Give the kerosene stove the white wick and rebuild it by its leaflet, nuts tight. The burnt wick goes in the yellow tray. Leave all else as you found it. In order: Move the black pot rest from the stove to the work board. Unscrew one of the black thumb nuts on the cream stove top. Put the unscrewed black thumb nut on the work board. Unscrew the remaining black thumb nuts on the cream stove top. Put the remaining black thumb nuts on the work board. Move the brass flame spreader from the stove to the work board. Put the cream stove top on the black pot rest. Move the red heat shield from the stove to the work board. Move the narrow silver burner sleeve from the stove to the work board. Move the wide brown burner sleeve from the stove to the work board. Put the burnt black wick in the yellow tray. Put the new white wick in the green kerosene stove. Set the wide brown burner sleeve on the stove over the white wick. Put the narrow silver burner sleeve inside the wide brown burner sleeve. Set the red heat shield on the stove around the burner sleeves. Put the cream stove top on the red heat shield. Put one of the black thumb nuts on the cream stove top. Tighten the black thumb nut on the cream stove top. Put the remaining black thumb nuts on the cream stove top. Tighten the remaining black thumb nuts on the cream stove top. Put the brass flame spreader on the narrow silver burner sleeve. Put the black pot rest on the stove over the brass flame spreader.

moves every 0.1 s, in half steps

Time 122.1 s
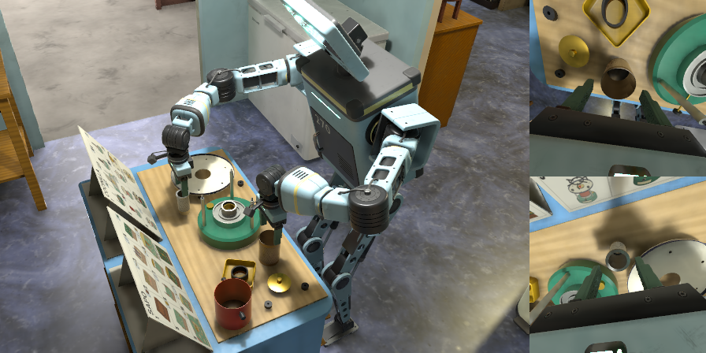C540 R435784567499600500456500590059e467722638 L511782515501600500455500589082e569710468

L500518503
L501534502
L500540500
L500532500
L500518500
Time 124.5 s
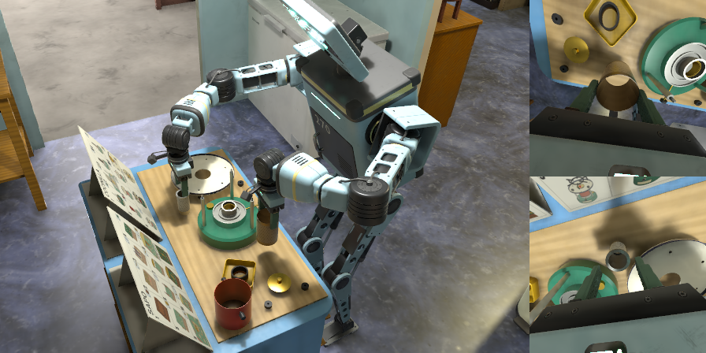C540 R435784567499600500456500590059e466722638 L508766518500600500455500589067e568702470

L479394521
L476400524500498500500e477446525
L470408529
L458430540
L444458554
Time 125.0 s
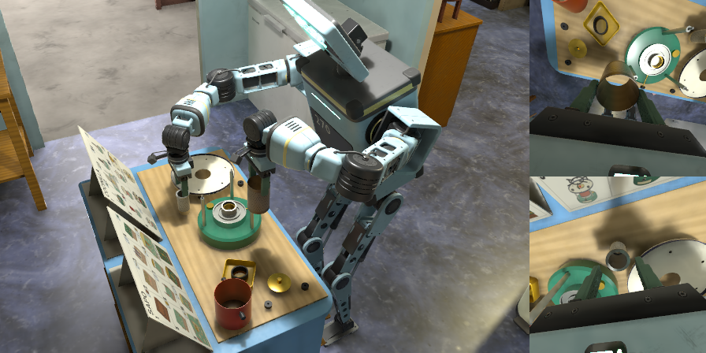C540 R435784567499600500456500590059e466722638 L502742525500600501454499589067e560690478

L433484567
L429500573
L435522568e433504567
L444548557e445516556
L456570544
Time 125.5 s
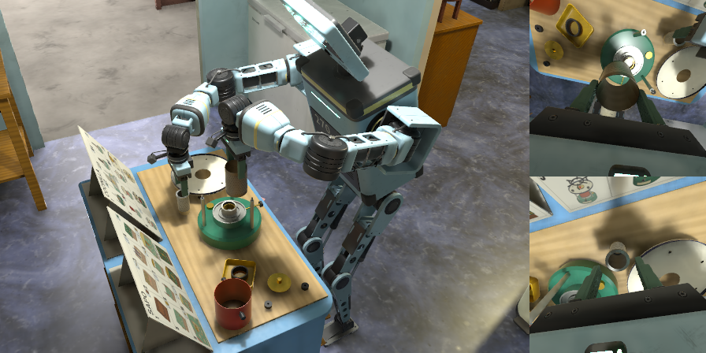C540 R435783568499600500456500590059e467722638 L482743544500600500454500589067e541690495

L468590531
L477582520
L489564512
L495538507
hold
